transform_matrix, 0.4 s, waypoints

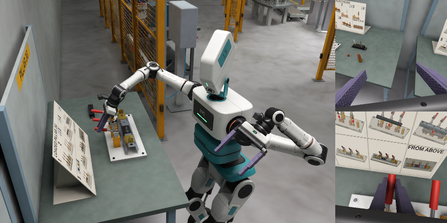R 633 -328 158, 49 -7 -87, -14 -99 0, 19. L 265 416 349, 80 5 -60, 20 -96 19, 128. Base. Camera 899 1220 1130, -36 -80 -49, -91 41 1
right matrix: 0.858 -0.135 0.495 0.633 -0.115 -0.991 -0.072 -0.328 0.500 0.005 -0.866 0.158; gripper: 0.019
left matrix: 0.565 0.200 0.801 0.265 0.268 -0.962 0.052 0.416 0.781 0.185 -0.597 0.349; gripper: 0.128
base: 0.000 0.000 0.000

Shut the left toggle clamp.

right matrix: 0.858 -0.135 0.495 0.599 -0.116 -0.991 -0.070 -0.323 0.500 0.003 -0.866 0.200; gripper: 0.000
left matrix: 0.564 0.200 0.801 0.264 0.268 -0.962 0.051 0.416 0.781 0.186 -0.596 0.349
